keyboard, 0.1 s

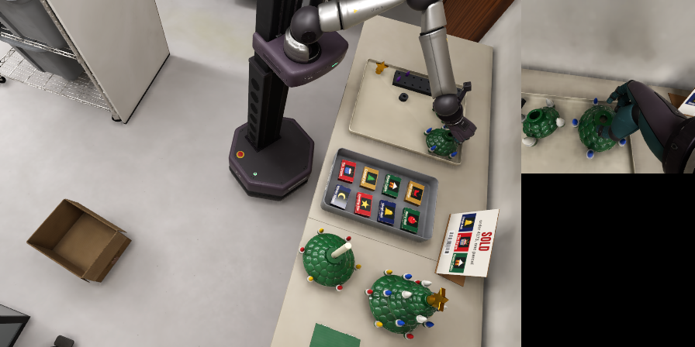R 804 1004 650, 25 91 34, 81 0 -59, 33, tips 15 13 124, 15 80 126, 6 43 74, -10 40 66, -22 40 59. Base. Camera 1953, 4 91 41, 100 -5 0

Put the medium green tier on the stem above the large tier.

> a1
